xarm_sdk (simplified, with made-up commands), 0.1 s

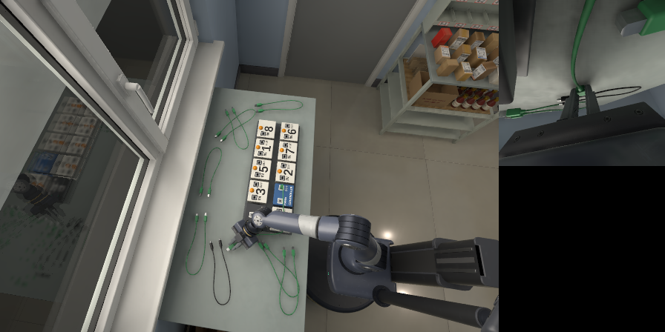R 643 51 797, 49 50 -72, -72 70 0, 15. Base. Camera 552 127 1935, 6 -37 -93, -99 -16 -1
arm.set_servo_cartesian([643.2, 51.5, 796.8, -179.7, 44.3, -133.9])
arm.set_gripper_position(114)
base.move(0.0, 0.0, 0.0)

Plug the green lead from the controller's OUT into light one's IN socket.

arm.set_servo_cartesian([643.5, 47.9, 820.9, -179.5, 44.3, -133.8])
arm.set_gripper_position(0)
base.move(0.0, -0.1, 0.0)
